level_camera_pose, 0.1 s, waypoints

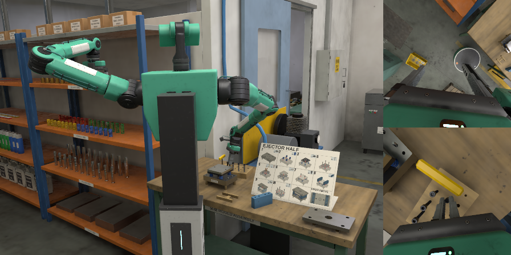R 227 700 2064, -25 97 -6, -28 -1 96, 11. L -525 131 1786, 0 100 0, 100 0 -10, 110. Base. Camera 773, -1 22 98, 100 4 0
R557675766475597494472499596011 L369533697500600500600500490110 B500500500

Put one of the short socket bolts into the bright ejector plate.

R562672768475597493472500596000 B500501500
